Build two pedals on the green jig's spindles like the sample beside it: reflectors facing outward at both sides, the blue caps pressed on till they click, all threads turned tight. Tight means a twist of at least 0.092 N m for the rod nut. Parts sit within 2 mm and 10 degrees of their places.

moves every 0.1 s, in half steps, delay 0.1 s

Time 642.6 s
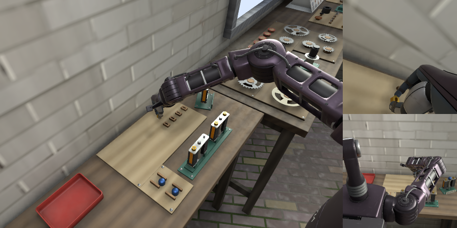C544 R491655407500600499458501591003t513528604i513549605m506538553r492535547l482535543e562581380

B462531454
B461532452
B466527459
B476518472
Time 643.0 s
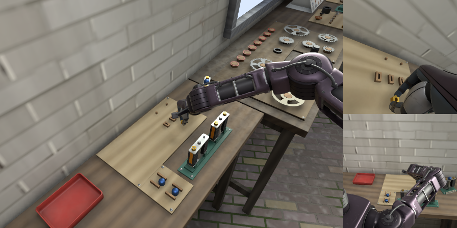C544 R514653397500600500471500596003t513528604i513549605m506538553r492535547l482535543e579581364

B490508488
hold
hold
hold
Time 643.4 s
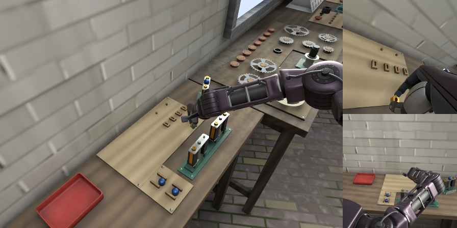C544 R519654395500600500474500597003t513528604i513549605m506538553r492535547l482535543e586581356

hold
hold
hold
hold
